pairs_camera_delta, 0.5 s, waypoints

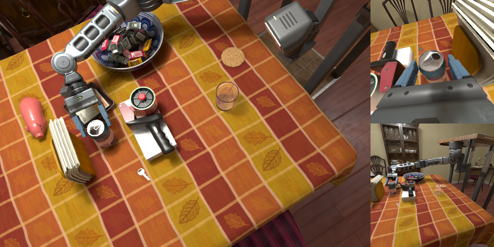R -292 15 879, 41 90 12, -90 42 -12, 75. Camera 921, -5 -35 -93

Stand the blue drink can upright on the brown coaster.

position x=+2 y=+14 z=+32 rotation rx=-2.5 ry=+1.6 rz=-0.6
